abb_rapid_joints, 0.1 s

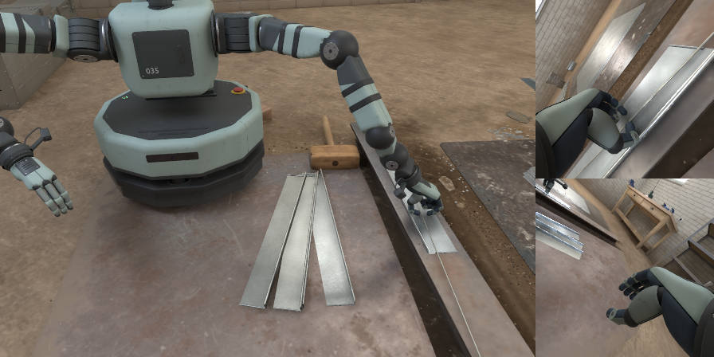R joints 126 58 29 111 4 -9 -77, 499 -198 259, 10 28 -96, 71 65 26, 36, tips 13 15 104, 18 63 105, 3 64 105, -10 65 102. L joints 98 49 6 63 30 2 24, 410 654 77, 1 0 -100, -10 -99 0, 8, tips 14 -25 90, 15 -54 92, 5 -36 63, -8 -34 56. Torso joints 44. Camera 1231 201 797, -82 5 -57, 8 100 -3
T_ROB_R: MoveAbsJ [126.4,58.0,28.5,111.1,3.7,-8.9,-77.5], vmax, fine, tool0;
T_ROB_R: g_MoveTo 35.6;
T_ROB_R: Set_thumb [12.6,15.3,104.2];
T_ROB_R: Set_index [17.6,63.3,105.5];
T_ROB_R: Set_middle [3.4,63.6,105.3];
T_ROB_R: Set_ring [-10.4,64.6,102.3];
T_ROB_L: MoveAbsJ [98.0,49.5,5.7,63.5,30.4,2.1,23.8], vmax, fine, tool0;
T_ROB_L: g_MoveTo 7.8;
T_ROB_L: Set_thumb [14.2,-25.0,90.5];
T_ROB_L: Set_index [15.0,-54.2,91.6];
T_ROB_L: Set_middle [5.0,-36.4,62.6];
T_ROB_L: Set_ring [-8.3,-33.6,55.7];
Set_torso [44.2];

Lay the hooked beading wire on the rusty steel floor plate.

T_ROB_R: MoveAbsJ [126.4,58.0,28.5,111.2,3.7,-8.9,-77.4], vmax, fine, tool0;
T_ROB_R: g_MoveTo 35.5;
T_ROB_R: Set_thumb [12.7,15.4,104.4];
T_ROB_R: Set_index [17.6,63.7,105.4];
T_ROB_R: Set_middle [3.4,63.8,105.3];
T_ROB_R: Set_ring [-10.4,65.3,102.2];
T_ROB_L: MoveAbsJ [98.2,49.5,5.6,63.9,30.6,2.5,23.9], vmax, fine, tool0;
T_ROB_L: g_MoveTo 8.8;
T_ROB_L: Set_thumb [14.5,-24.8,90.7];
T_ROB_L: Set_index [14.6,-53.4,91.3];
T_ROB_L: Set_middle [4.9,-36.1,62.6];
T_ROB_L: Set_ring [-8.3,-33.6,56.2];
